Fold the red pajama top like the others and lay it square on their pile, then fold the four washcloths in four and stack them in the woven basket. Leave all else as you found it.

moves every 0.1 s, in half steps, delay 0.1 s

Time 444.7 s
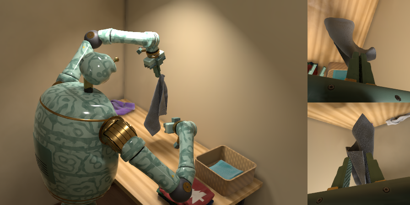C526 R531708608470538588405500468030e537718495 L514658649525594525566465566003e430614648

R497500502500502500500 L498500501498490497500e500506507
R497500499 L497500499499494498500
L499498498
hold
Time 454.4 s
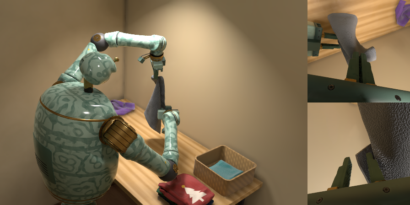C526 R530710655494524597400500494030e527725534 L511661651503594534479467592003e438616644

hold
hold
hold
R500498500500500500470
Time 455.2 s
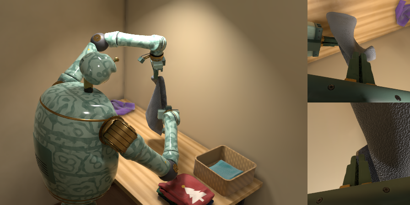C526 R530710655494524597400500494003e527725534 L511661651503594534479467592003e438616644

hold
hold
hold
hold
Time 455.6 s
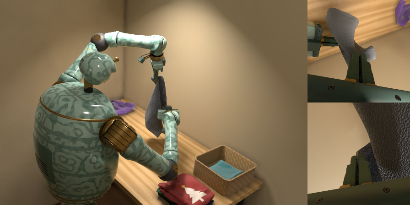C526 R530710655494524597400500494003e527725534 L511661651503594534479467592003e438616644

hold
hold
hold
hold
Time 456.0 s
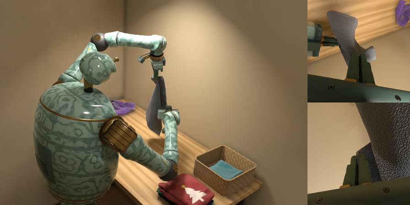C526 R530710655494524597400500494003e527725534 L511661651503594534479467592003e438616644

hold
hold
hold
hold
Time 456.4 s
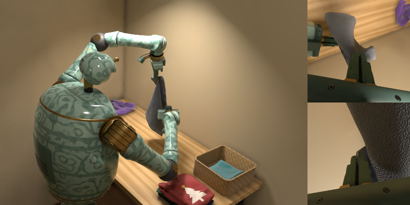C526 R530710655494524597400500494003e527725534 L511661651503594534479467592003e438616644

hold
hold
hold
hold
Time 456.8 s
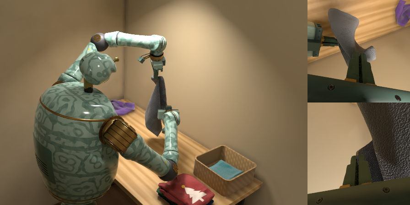C526 R530710655494524597400500494003e527725534 L511661651503594534479467592003e438616644

hold
hold
hold
hold
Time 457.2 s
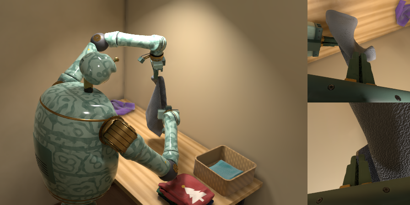C526 R530710655494524597400500494003e527725534 L511661651503594534479467592003e438616644

hold
hold
hold
hold
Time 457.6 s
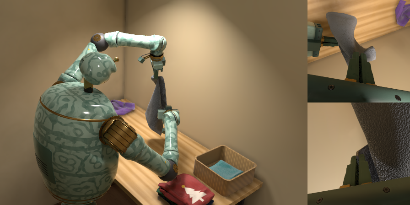C526 R530710655494524597400500494003e527725534 L511661651503594534479467592003e438616644

hold
hold
hold
hold
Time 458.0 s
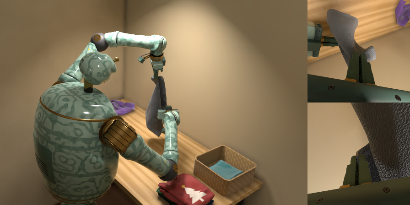C526 R530710655494524597400500494003e527725534 L511661651503594534479467592003e438616644

hold
hold
hold
hold
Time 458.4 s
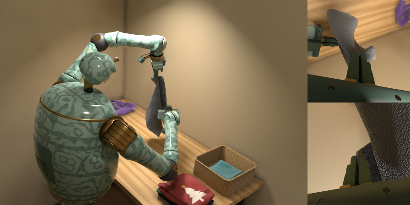C526 R530710655494524597400500494003e527725534 L511661651503594534479467592003e438616644

hold
hold
hold
R498498494497498499500 L497498499500504500500
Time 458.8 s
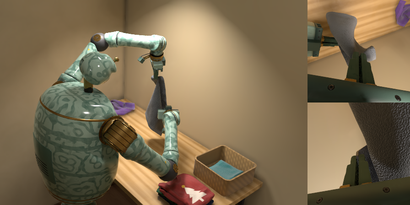C526 R530710655494524597400500494003e527725534 L511661651503594534479467592003e438616644

R498496487494496499500 L496500501500506500500
R500492483493496497500 L496500501500508500500
R501492480492496498500 L494500499499510503500
R500492478490494500500 L493500500499510503500
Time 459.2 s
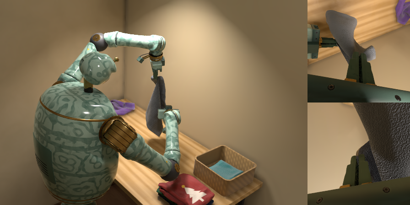C526 R530709653493528596400501492003e529723533 L511661651505594534483467593003e437616645

R499490474489492498500e520484491 L491500501499512503500
R499488470486492497500 L490502500499516503500
R500486468483492497500 L489502498499516503500
R498484465483490497500 L487504499499518503500
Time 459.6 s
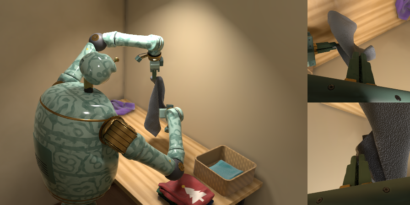C526 R530707647489536593401501487003e534720530 L509662651506594533494467594003e435617648

R497482461482488498500 L484506499499520503500
R499482460481488496500 L482508498498520504500
R498480458479488495500 L481510496497520502500
R497478456479488495500 L479512497497520502500
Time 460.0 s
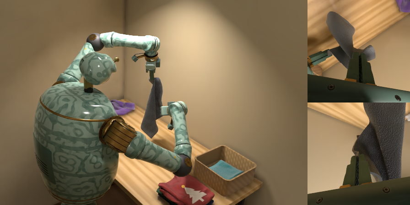C526 R530703639483549586402501480003e541712527 L506663651509595531508468594003e432618652

R496476455477488494500 L476514497499520503500
R496474455477488494500 L474516494499520503500
R493474454478488493500 L474518494497520502500
R488476455478488493500 L473520492497522502500
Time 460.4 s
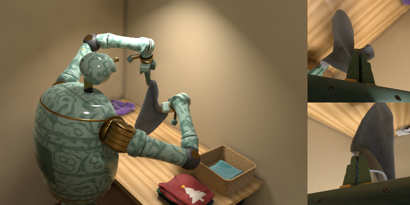C526 R529698629479563575404501472003e548700525 L501667650512595529523469592003e426621658

R487476456478490493500 L470522491498522504500
R485478457479490487500 L472522490498520504500
R483480458481492479500 L470524489498518504500
R482482459481492476500 L469526487498518504500
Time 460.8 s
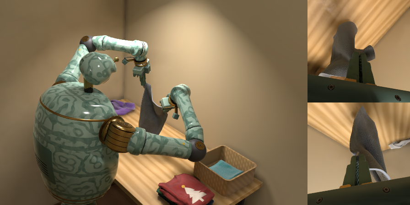C526 R526693619478575562407503464003e552689523 L495672649514596525539471588003e421625663

R480484460481492476500 L470526484497520502500
R479486461481492476500 L470526484497520502500
R476488461483492478500 L470526484498520504500
R474490462483492478500 L470526481498518504500
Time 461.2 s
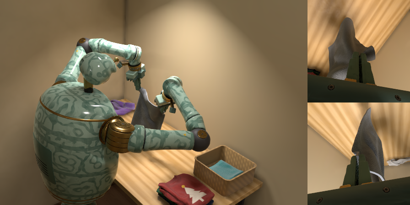C526 R522689610490586550410514458003e554676523 L488678646516596521552474581003e415629667

R475492464481492479500e497450517 L470526481498518504500
R475494466480492482500 L472526480498516504500
R474496469479492483500 L472524480497514502500
R475496471478492486500 L474520479497514502500
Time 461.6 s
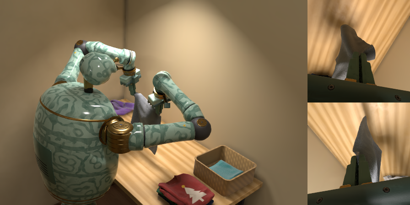C526 R516688602502593538416522450003e554665526 L482684642516597518563476574002e412633670

R478496474479494487500 L475518481499514503500
R480498475482494488500 L479518483499512503500
R483500478486494490500 L483516485498510501500
R483500482487494492500 L485512486498508501500
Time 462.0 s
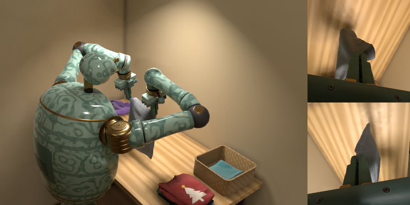C526 R511687596510597523421522443003e551654530 L476689638516598515571478567002e409636672

R485498486487496492500 L485510486498508501500
R489498488491496494500 L488510489498506501500
R490498490494496495500 L490508492500504500500
L495502496500504500500
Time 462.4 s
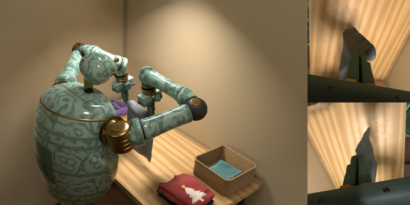C526 R508687593515598515424521438003e549648533 L473691635516598513574479563002e408638673

R498498497497500499500 L499500498
hold
hold
hold
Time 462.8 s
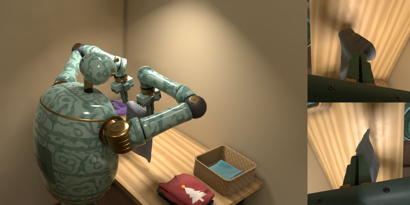C526 R508687592516598513425521437003e548646533 L473692635516598513576479562002e408638673

hold
hold
hold
hold
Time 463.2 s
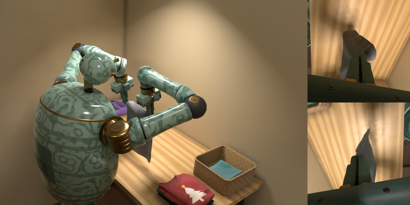C526 R508687592516598513425521437003e548646533 L473692635516598513575479562002e408638673

hold
hold
hold
hold
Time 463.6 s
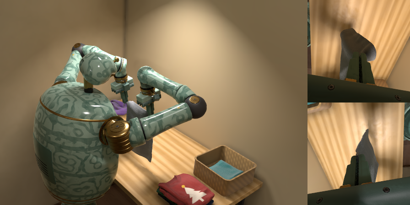C526 R508687592516598513425521437003e548646533 L473692635516598513575479562002e408638673

hold
hold
hold
hold
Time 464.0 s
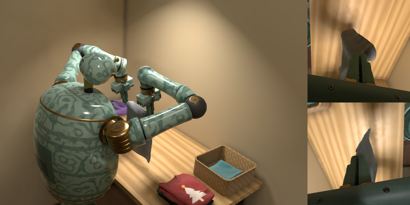C526 R508687592516598513425521437003e548646533 L473692635516598513575479562002e408638673

hold
hold
hold
hold
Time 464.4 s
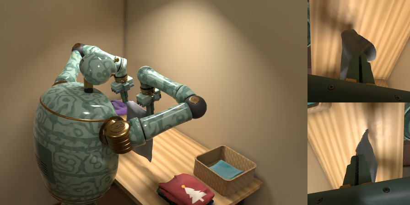C526 R508687592516598513425521437003e548646533 L473692635516598513575479562002e408638673

hold
hold
hold
hold
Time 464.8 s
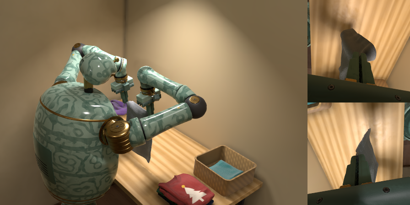C526 R508687592516598513425521437003e548646533 L473692635516598513575479562002e408638673

hold
hold
hold
hold
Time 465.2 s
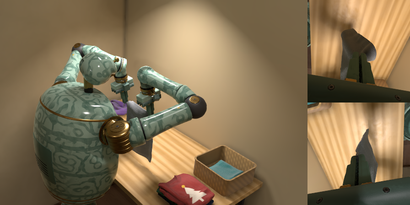C526 R508687592516598513425521437003e548646533 L473692635516598513575479562002e408638673

hold
hold
hold
hold
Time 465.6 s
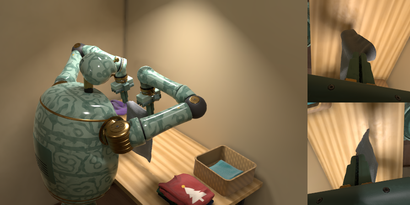C526 R508687592516598513425521437003e548646533 L473692635516598513575479562002e408638673

hold
R499502498 L499500498
R495508496 L495506496
R493512493 L490512492
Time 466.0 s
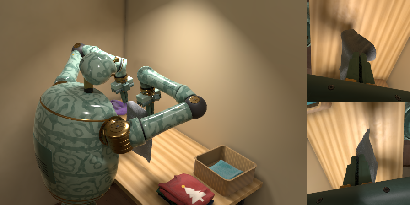C526 R508687592516598513425521437003e548646533 L473692635516598513575479562002e408638673

R492516491 L489518491
R490520490e505520504 L490522490e501502502
R492524491e505524504 L493524493501500502500e506504501
R494526495 L494524495
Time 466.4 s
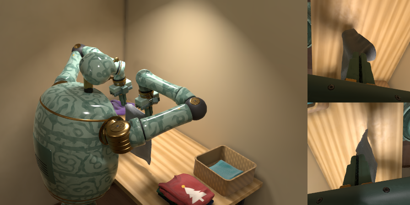C526 R506691591516598513425521438003e549649534 L471696633516598513575479562002e408639674

R495528496501500502500 L495528496
R496530498 L498530497
R504532502 L503532501
R510534508 L507534507
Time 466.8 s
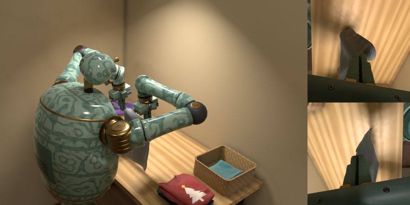C526 R505698590516598514425521438003e550654534 L470702632516598514575479562002e410642675

R518534516 L515534514
R525534522 L522534519
R529534524 L526534521
R530534526 L526534524
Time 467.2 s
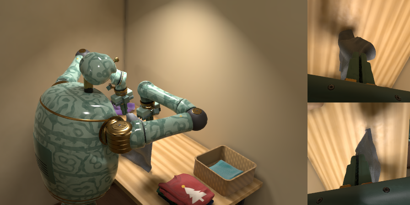C526 R509705594516598513425521438003e551662535 L474710635515598513576480562002e412648676

R531532527e501548502 L526532524
R532530529 L530530526
R535530530 L532528526
R535528530 L532526526
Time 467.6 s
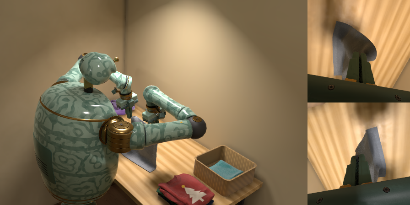C526 R516713600516598513425520438003e551671535 L480718641515598513575480562002e415654677

R535528530 L531526527
R533528531502498499500 L531528527
R533530531 L531528527
R533530531 L532528526
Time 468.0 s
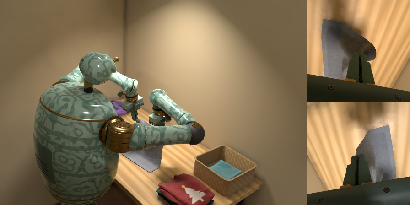C526 R525720606516598513425520437003e550679536 L487724647515598513576480562002e418659677

R533530531503500501500 L532530526
R532530529e490538507 L530530526
R532532529e487536509 L529530524
R534532528e486530512 L530530526
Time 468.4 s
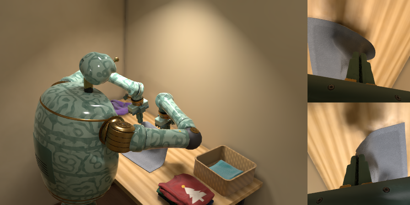C526 R532727613515598513425520437003e548686538 L495731653515598513576480562002e422665677

R532532529 L530530526
R532532529 L530530526
R535532530 L534530528
R536536531 L535532530
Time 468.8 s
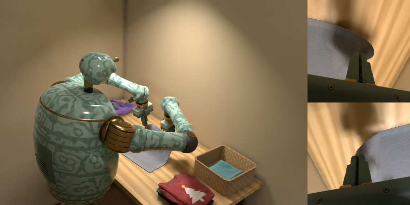C526 R540735619515598513425520437003e545692541 L502738659515598513576480562002e427670676

R539538536503500498500 L536534531
R542540537 L537536533
R539536536 L536534531
R533530531 L531528525
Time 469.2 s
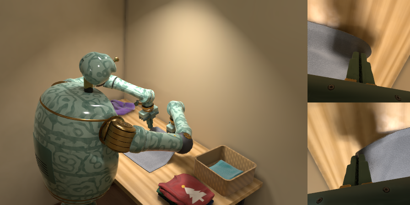C526 R549744626515598513425520437003e541696546 L510746666515598513576480562002e433676673

R521518520 L521516517
R508504509
R492488496 L494492495
R482474484 L484480487
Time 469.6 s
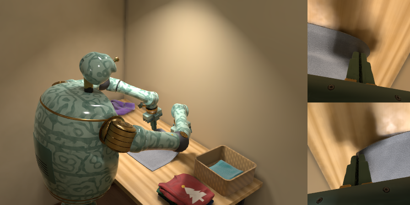C526 R554749631515598514425521437003e538697551 L515750670516598513575479562002e436680671

R470462474 L475470478
R463456467 L469464473
R458456463 L465464470
R454460461 L464466469
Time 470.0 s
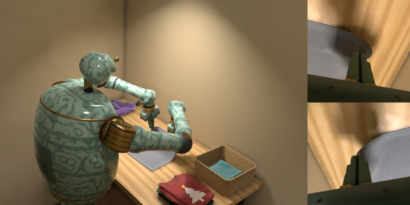C526 R548741626516598515425522438003e542696545 L510745666516598514575479562002e432676673

R455466463 L463472470
R459474465 L465480470
R464486469 L470488474500500500500
R468494471499500498500 L474494476502500499500
